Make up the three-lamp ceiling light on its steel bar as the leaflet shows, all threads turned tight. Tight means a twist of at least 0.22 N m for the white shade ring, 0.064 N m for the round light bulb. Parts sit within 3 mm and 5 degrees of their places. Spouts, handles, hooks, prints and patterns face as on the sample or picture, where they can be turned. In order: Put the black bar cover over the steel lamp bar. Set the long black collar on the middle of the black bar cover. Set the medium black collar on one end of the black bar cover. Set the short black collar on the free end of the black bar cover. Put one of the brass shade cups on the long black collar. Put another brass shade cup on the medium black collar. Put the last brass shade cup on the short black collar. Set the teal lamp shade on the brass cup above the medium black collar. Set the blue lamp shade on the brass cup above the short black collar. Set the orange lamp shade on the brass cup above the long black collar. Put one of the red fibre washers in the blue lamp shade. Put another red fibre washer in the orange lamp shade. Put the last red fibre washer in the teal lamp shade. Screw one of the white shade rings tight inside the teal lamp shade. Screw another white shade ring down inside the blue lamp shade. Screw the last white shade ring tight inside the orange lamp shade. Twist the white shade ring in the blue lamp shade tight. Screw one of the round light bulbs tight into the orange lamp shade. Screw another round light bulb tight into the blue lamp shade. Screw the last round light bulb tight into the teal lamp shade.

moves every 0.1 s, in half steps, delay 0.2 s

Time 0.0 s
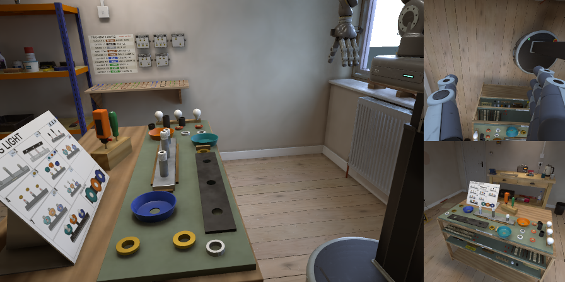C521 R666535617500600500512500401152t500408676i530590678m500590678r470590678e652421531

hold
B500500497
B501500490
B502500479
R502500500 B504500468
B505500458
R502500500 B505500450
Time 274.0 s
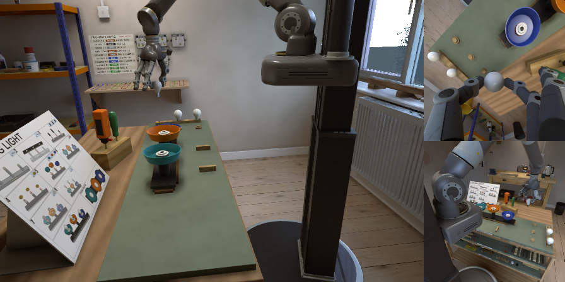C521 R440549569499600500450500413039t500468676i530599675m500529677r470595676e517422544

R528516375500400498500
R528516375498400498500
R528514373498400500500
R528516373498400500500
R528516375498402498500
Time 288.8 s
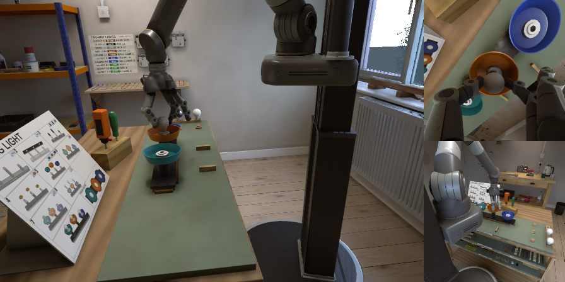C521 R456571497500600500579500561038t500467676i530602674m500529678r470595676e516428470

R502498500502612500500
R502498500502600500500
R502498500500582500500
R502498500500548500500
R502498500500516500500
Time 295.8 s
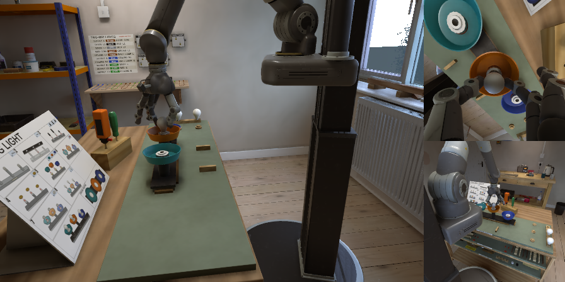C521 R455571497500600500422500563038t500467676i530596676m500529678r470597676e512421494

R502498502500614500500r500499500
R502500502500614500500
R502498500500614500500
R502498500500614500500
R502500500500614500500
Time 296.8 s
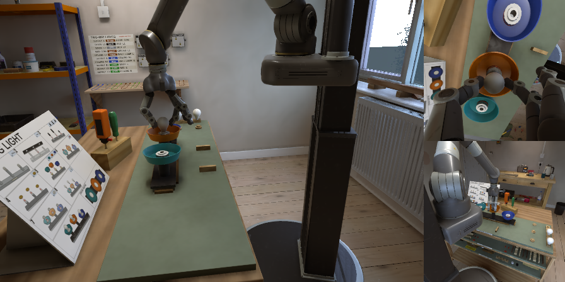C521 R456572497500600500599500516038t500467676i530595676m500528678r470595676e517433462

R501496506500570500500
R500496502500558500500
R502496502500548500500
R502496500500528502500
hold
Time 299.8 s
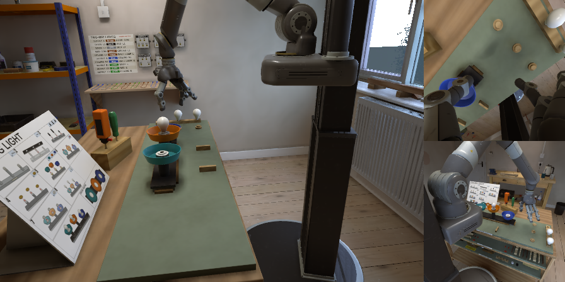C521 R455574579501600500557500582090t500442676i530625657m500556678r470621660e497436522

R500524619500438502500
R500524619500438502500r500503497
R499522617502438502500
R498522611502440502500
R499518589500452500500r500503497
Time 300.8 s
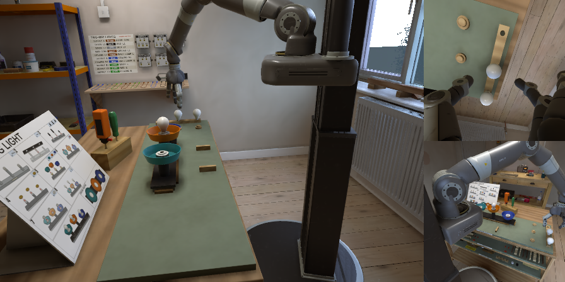C521 R454584627500600500471500596090t500442676i530625657m500556678r470618663e501456563

R500504500500500500500t500503500m500496500r500507493
R500518500t500511500m500488500
R498534500
R496548501t500511500m500488500
R498556498t500511500m500488500
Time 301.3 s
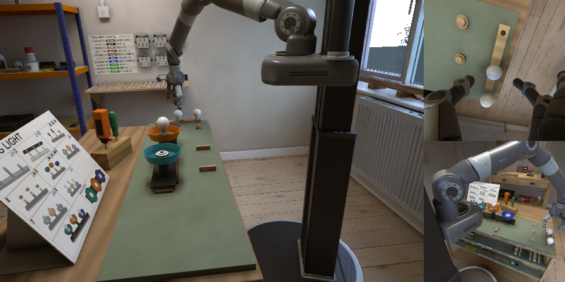C521 R454587627500600500472500596074t500449676i530625657m500547678r470619662e500459563

R500544498t500512500m500488500
R500528500t500512500m500488500
R500512500t500513500m500489500
Rt500506500m500494500
Rt500502499m500498499
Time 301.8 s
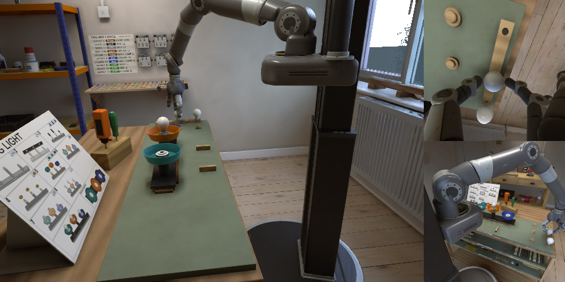C521 R454597627500600500472500596045t500463676i530625657m500531678r470619662e499465565

Rt500505498i500497503m500490497r500504496
Rt500510496i500494505m500483494r500501500
Rt500513496i500493506m500479493r500496503
Ri500492506r500494505
Rt500513497i500492506r500492506
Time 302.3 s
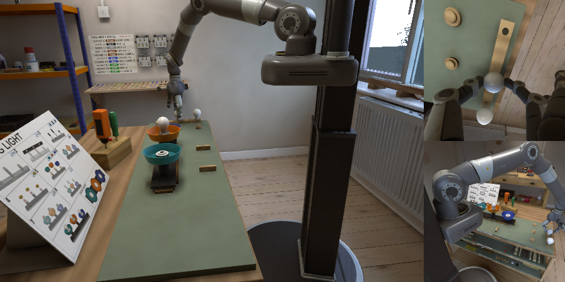C521 R454597627500600500472500596039t500466676i530621660m500529678r470618663e499466565

Ri500492506r500492505
Ri500492505r500494504
R500496500i500492505r500494503
R500480500i500492505r500493504
R500458498500498500500i500492505
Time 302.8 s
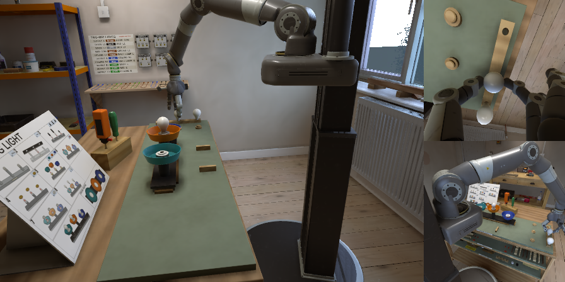C521 R454597627500600500472500596039t500467676i530609669m500528678r470608670e499466565

R500436486500490500500i500492504r500494503
R501426464500478500500
R499440423500452500500i500495502r500496502
R498464389500426498500i500496502r500496502
R495476371500416498500
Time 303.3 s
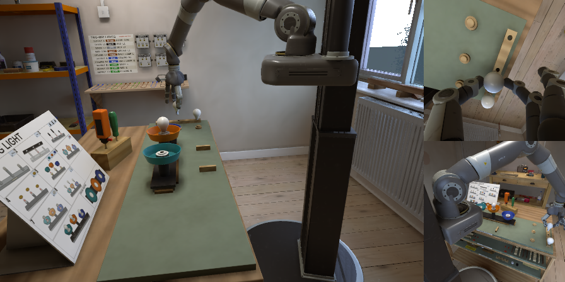C521 R454583621499600501459499591039t500467676i530598675m500528678r470599675e501454561

R497480371500416498500
R497480373500416498500
R497480371498414498500
R495478371498414498500
R497478371500416498500
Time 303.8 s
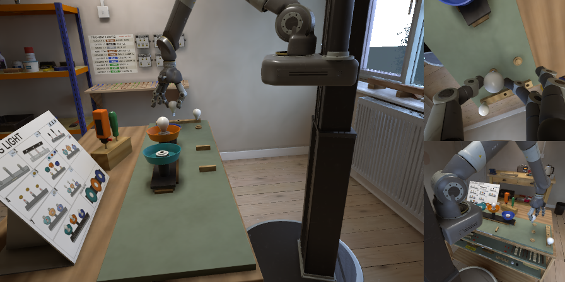C521 R453576586499600501406499533039t500467676i530594677m500528678r470596676e506435548

R497480371500416498500
R495480371498416498500
R496480375498418498500
R497486385500424500500e506482459
R499506415500446500500
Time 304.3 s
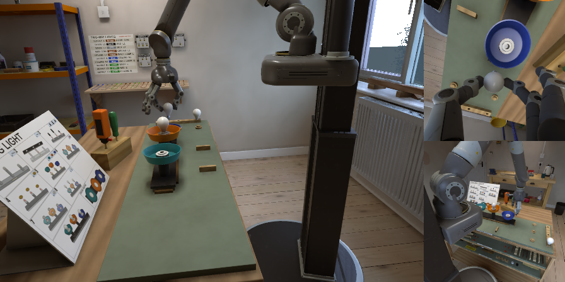C521 R452570550500600500412500452039t500467676i530594677m500528678r470596676e511424537

R499524452498470498500
R498522484498488498500
R500508498
hold
hold
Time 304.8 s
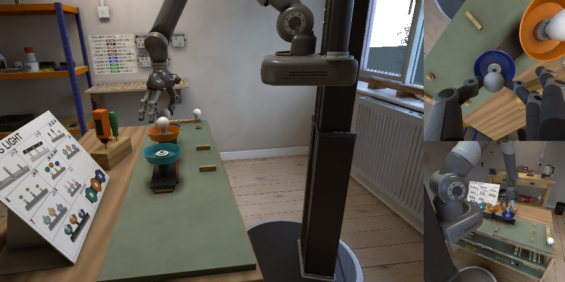C521 R451573534500600500435500424039t500467676i530594677m500528678r470596676e509424530

hold
R500504502
R502508500
R500508500
R500508500
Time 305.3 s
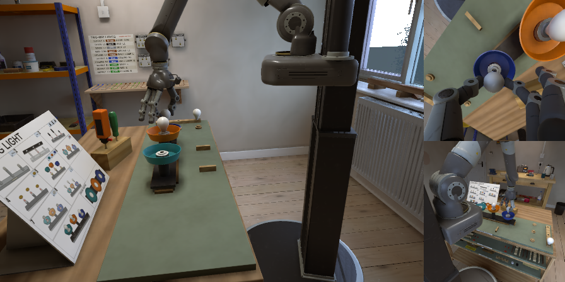C521 R452573534500600500435500424039t500467676i530594677m500528678r470596676e509424531

R500506500
R500506500
R500506500
R500508500
R500508500
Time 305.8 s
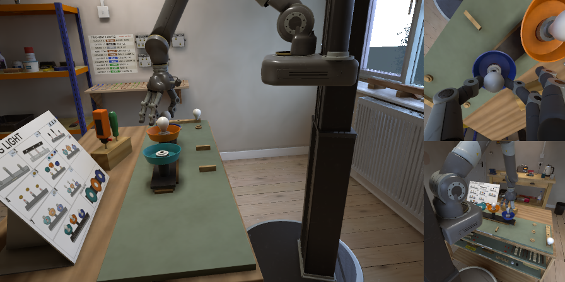C521 R452576534500600500435500424039t500467676i530594677m500528678r470596676e508425531

R500506500
hold
hold
hold
R500508500
R500516498
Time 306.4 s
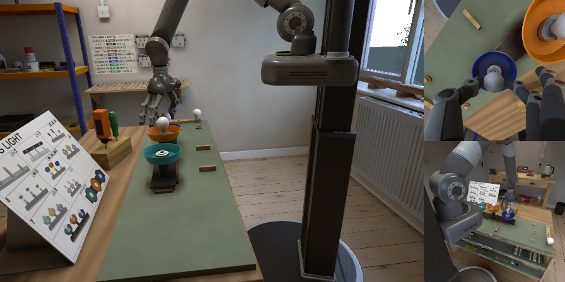C521 R452577534500600500435500424039t500467676i530594677m500528678r470596676e507426531

R500512498
hold
hold
R500502500500520502500t500512497m500482495r500499500
R500502500500548502500m500483495
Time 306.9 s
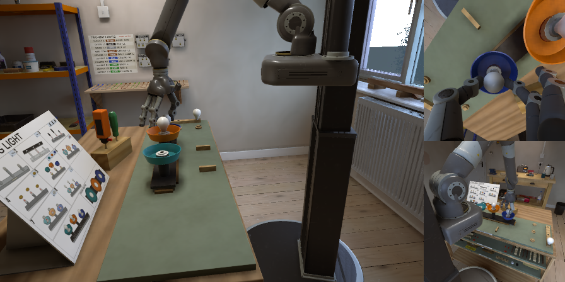C521 R452579534500600500435500424039t500467676i530594677m500529678r470596676e506427531

R500500500498580500500t500511497
R500500502498604500500m500484495
R500500502500614500500t500510497
R500500500500614500500
R500500500500614502500m500484496
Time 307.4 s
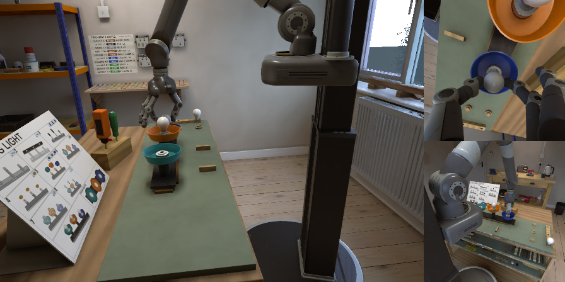C521 R452579534500600500404500471039t500467676i530594677m500529678r470595676e505427525

R502500502500614502500t500510498
R502500500500614500500
R502500500500612500500
R502500500500614500500
R502500500500614500500
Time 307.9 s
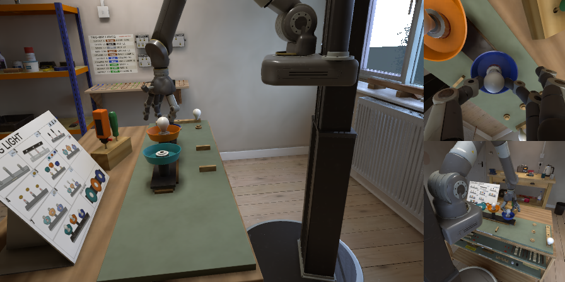C521 R452579534500600500432500574039t500467676i530594677m500529678r470595676e503428512

R502500500502614500500
R502498500502614500500
R502498500500614500500
R502500500500614500500
R502500498502614500500e494532434
